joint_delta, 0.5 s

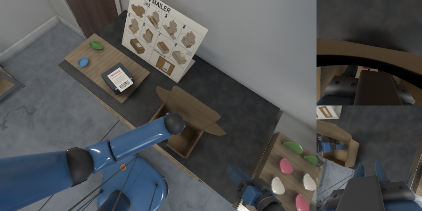R joints 26 -3 109 36 -97 -41, 457 -258 147, 36 47 -81, 43 -85 -30, 34. L joints -27 8 81 -7 -75 30, 495 34 22, 26 1 -97, 3 -100 0, 56. Torso joints 845. Base. Camera 310 33 726, 28 16 -95, 62 -79 5

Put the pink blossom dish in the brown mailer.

L501500496500504500515 B500500500
